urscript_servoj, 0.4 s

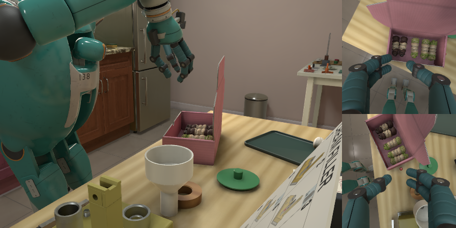R joints 71 67 -36 106 96 -88 76, 480 -186 270, 15 37 -92, 93 -38 0, 28, tips 0 -23 145, 12 22 146, -12 22 146. L joints 138 48 -113 122 -90 59 14, 433 69 249, 41 5 -91, 8 -100 -2, 27, tips 0 23 145, 12 -21 147, -12 -22 146. Torso joints 473. Base. Camera 651 -939 403, -22 93 -30, 97 23 0
servoj([1.2371, 1.1645, -0.6247, 1.8570, 1.6792, -1.5334, 1.3282]) # right
rq_move(199) # right
set_thumb([0.000, -0.023, 0.145]) # right
set_index([0.012, 0.022, 0.146]) # right
set_middle([-0.012, 0.022, 0.146]) # right
servoj([2.4110, 0.8327, -1.9803, 2.1343, -1.5725, 1.0277, 0.2362]) # left
rq_move(200) # left
set_thumb([0.000, 0.023, 0.145]) # left
set_index([0.012, -0.021, 0.147]) # left
set_middle([-0.012, -0.022, 0.146]) # left
set_torso([0.473])
set_base([0.000, 0.000, 0.0000])

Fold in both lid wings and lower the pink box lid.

servoj([1.2378, 1.1651, -0.6241, 1.8583, 1.6793, -1.5343, 1.3292]) # right
set_thumb([0.000, -0.024, 0.145]) # right
servoj([2.3726, 1.0247, -1.9459, 2.1076, -1.5036, 0.9636, -0.2753]) # left
rq_move(199) # left
set_index([0.012, -0.022, 0.147]) # left
